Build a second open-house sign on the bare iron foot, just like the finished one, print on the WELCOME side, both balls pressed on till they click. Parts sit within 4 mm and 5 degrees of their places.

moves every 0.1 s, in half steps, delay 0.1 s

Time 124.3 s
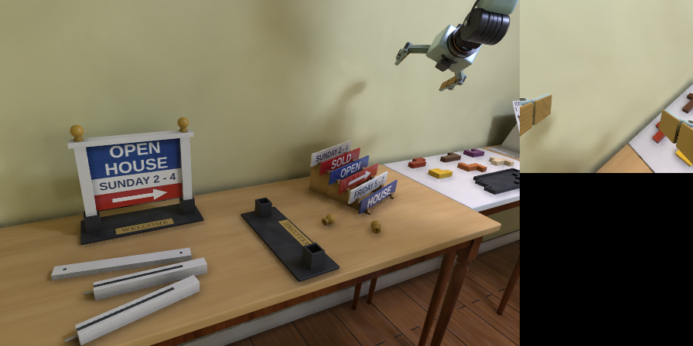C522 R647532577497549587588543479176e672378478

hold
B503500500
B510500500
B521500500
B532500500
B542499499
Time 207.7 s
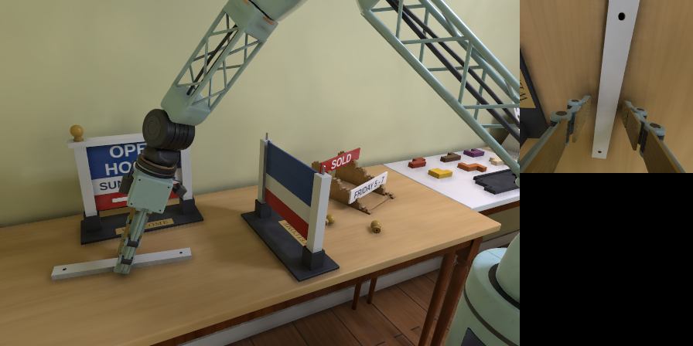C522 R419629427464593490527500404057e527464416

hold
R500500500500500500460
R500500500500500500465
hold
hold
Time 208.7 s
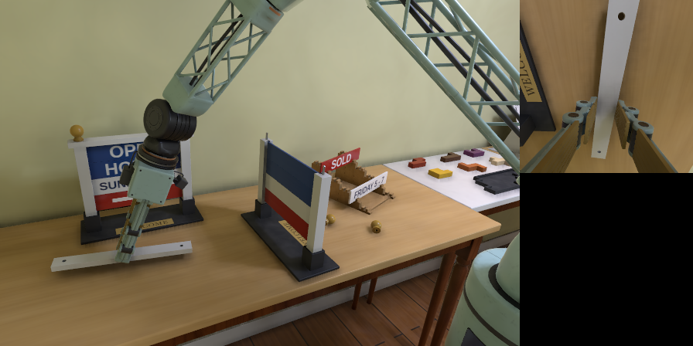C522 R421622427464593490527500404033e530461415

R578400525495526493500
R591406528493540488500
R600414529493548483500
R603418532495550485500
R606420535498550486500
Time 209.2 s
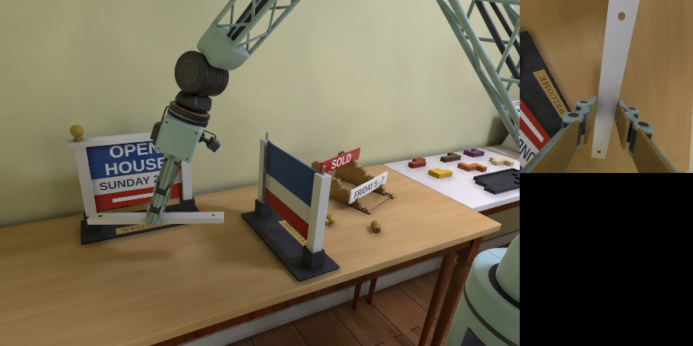C522 R442598433467594496497495400033e552441413

R606422535499550487500
R608426534502550488500
R610428533504552489500
R613430534505552491500
R612432537506552493500
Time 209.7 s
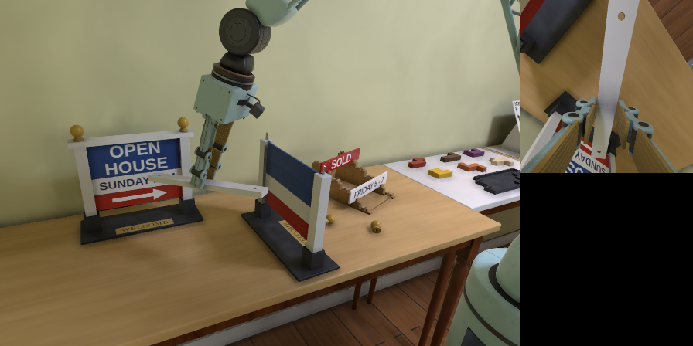C522 R470579442473596509454495412033e578425408

R612432537507552495500
R614432536510554498500
R614432536513554499500
R612436537513550501500
R606440535511540500500
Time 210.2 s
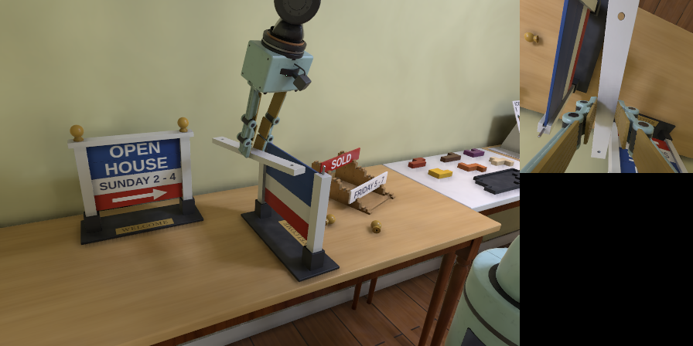C522 R502560452480594528417498444033e611413398

R599448531507528501500
R583462525
R563480521503506497500
R533506512
R512524503
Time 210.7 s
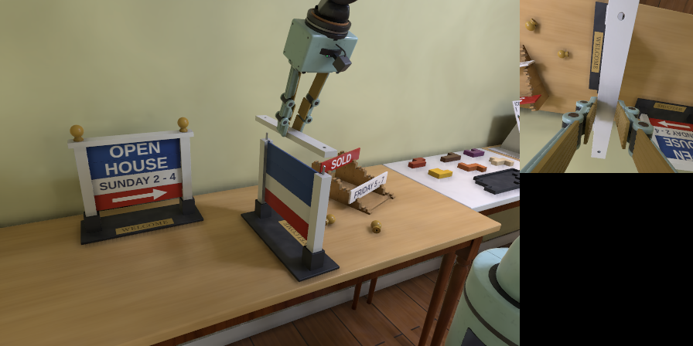C522 R521552458482593533411499455033e628410394

R500524500
hold
hold
hold
R501508502
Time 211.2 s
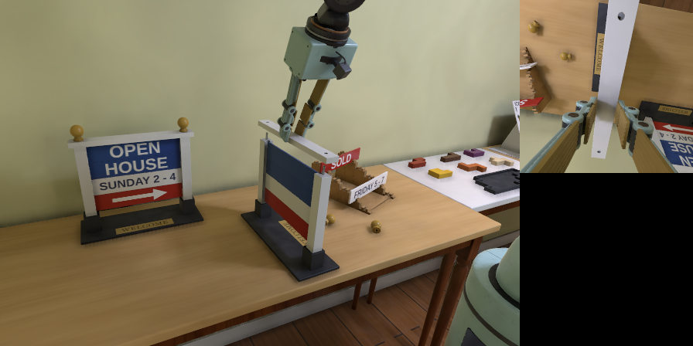C522 R521555458483593533410500455033e626410395

R502516504498500501500
R502518504
R501516502
R500514500
R500514500
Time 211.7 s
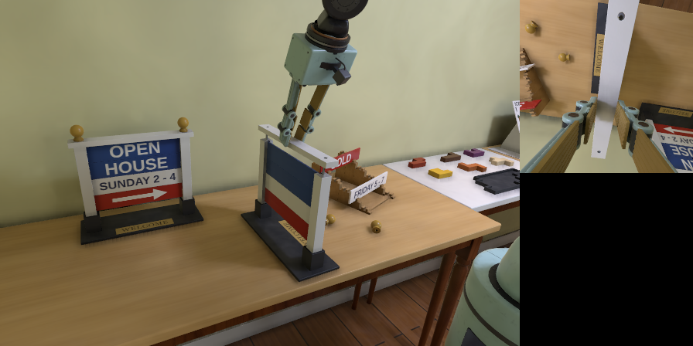C522 R521559458483593533410499455033e624410396

R502516499
R500518500
R500522500
R500520500
R500512500
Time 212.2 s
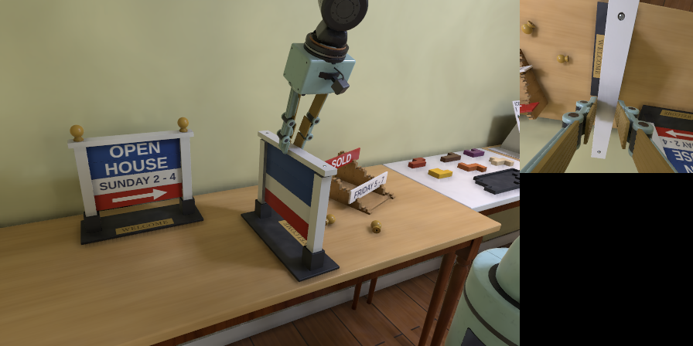C522 R521564458483593533410499455033e620411397

hold
R499500498
hold
R500500500500500500525
hold
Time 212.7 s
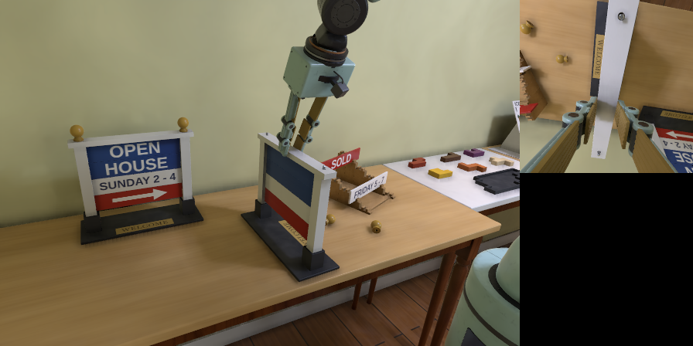C522 R521564458483593533410499455033e620411397

hold
hold
hold
hold
R500498500
R500478500
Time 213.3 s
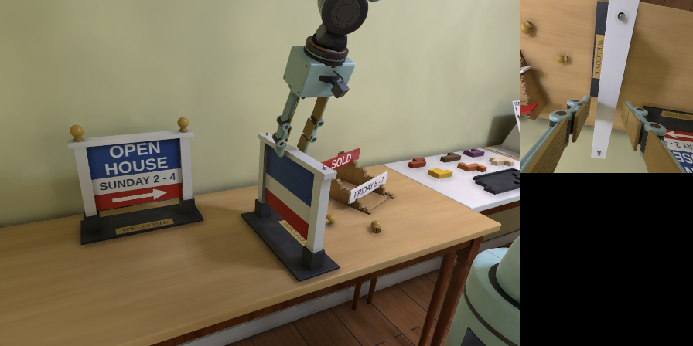C522 R521564458483593533410499455058e620411397

R503458501
R519450505495502498500
R540458511489506496500
R570480522483512492500
R595504529477518488500
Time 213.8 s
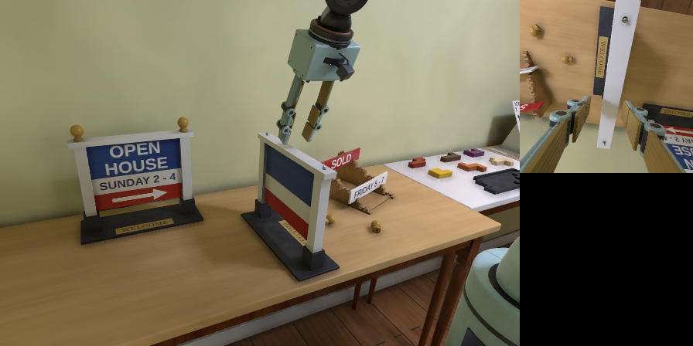C522 R525556459485594530410499457058e627410395

R606530535473520483500
R608548534471522482500
R603562532468522481500
R598570530468522481500
R590574526469522483500
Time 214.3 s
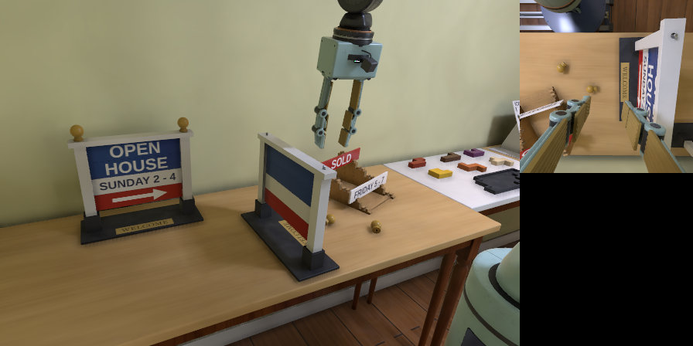C522 R553565468499600504403500474058e626411405

R586578524467524484500
R584578523466524486500
R578580523465524489500
R574580520466524491500
R568580521465524494500
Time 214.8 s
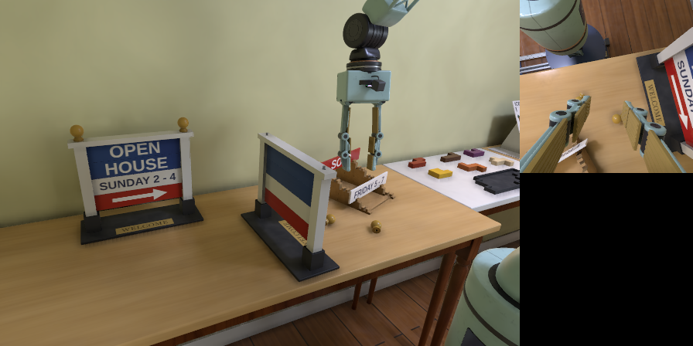C522 R574584474504596472400503494058e616419434

R565580520463524496500
R563578519465526500500
R555574516467526504500
R546566511468524507500
R531554511474520509500
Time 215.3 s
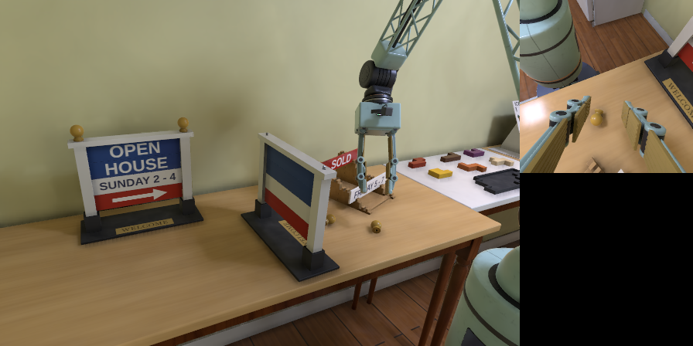C522 R589604478493581442401503516058e617436473

R518542505480516509500
R509534500
R502532499498502501500
R499518498
hold
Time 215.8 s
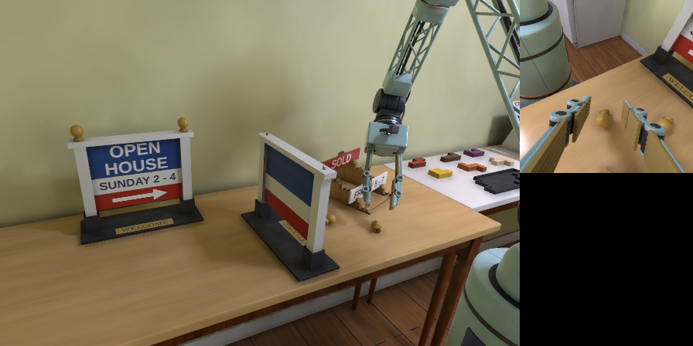C522 R593614479482572433403500525058e620446487

hold
hold
R499522494502502499500
R500544489
R500558491502502499500
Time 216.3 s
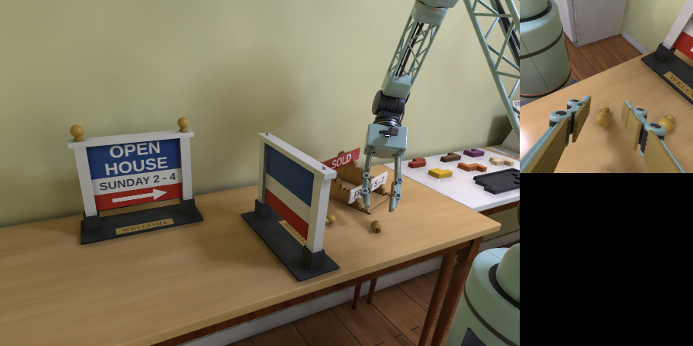C522 R593617478483573434403500526058e619448489

R500554496
R499546498
R500536500
R500520500
hold
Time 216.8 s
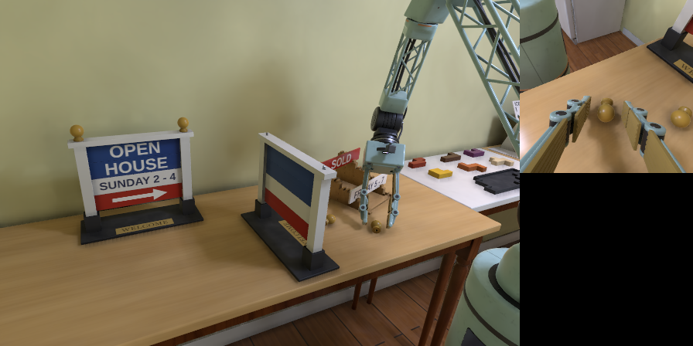C522 R593628477482573434403500526058e617455496

hold
hold
R500500500500500500460
R500500500500500500460
R500500500500500500460
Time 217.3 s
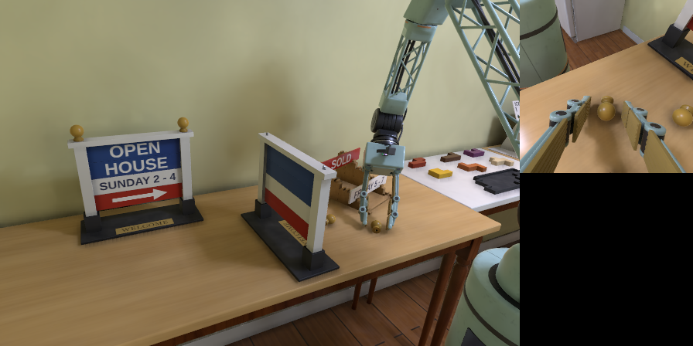C522 R593629477482574435404500526056e617455497

R500500500500500500460
R500500500500500500463
hold
R500492500501500502500
R500476500503498503500
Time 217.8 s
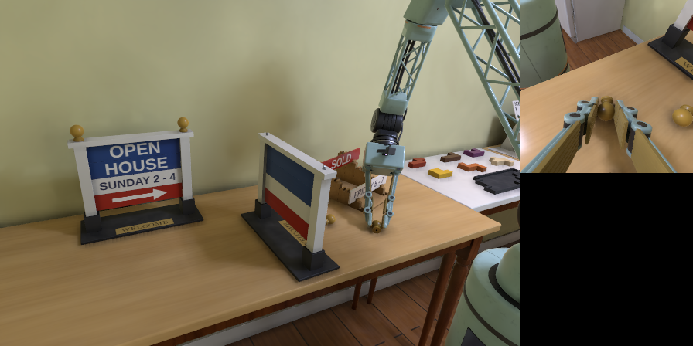C522 R593629477482574435404500526030e617455497

R497462497506490508500
R493454494511478515500
R486444487514468522500
R476426480519462529500
R468414470521458532500
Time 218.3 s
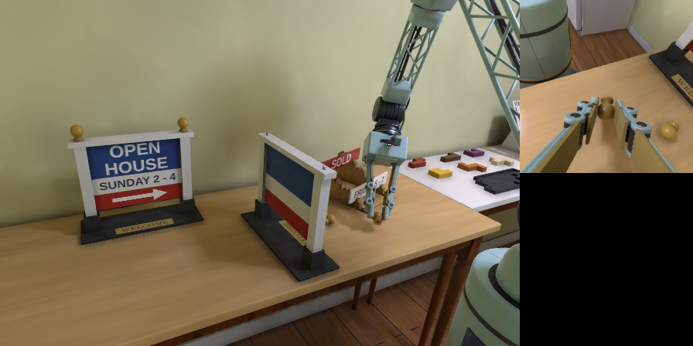C522 R591620476483577438401488512029e618445486

R462408467521456534500
R455410463520456535500
R454412459520456535500
R450416456520458535500
R448420455518458536500
